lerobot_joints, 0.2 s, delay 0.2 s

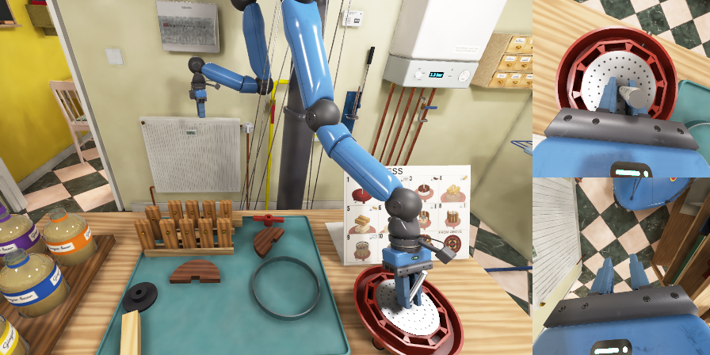R joints 14 -22 133 0 -111 -14, 284 -267 216, 0 0 -100, 0 100 0, 30. L joints 97 24 52 11 -47 158, 44 806 87, 8 50 -86, 98 -17 0, 20. Torso joints 845. Base. Camera 508 967 617, -37 -76 -53, -91 41 5
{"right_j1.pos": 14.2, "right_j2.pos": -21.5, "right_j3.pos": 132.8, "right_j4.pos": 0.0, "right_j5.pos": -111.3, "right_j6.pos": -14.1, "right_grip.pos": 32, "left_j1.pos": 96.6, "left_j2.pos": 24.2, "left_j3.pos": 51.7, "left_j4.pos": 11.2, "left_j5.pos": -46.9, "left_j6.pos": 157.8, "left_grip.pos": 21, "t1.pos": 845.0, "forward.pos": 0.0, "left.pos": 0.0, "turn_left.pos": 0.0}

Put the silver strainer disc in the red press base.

{"right_j1.pos": 14.1, "right_j2.pos": -21.5, "right_j3.pos": 132.8, "right_j4.pos": 0.0, "right_j5.pos": -111.3, "right_j6.pos": -14.1, "right_grip.pos": 32, "left_j1.pos": 96.5, "left_j2.pos": 24.3, "left_j3.pos": 51.0, "left_j4.pos": 11.3, "left_j5.pos": -46.4, "left_j6.pos": 157.7, "left_grip.pos": 35, "t1.pos": 845.0, "forward.pos": 0.0, "left.pos": -0.1, "turn_left.pos": 0.0}
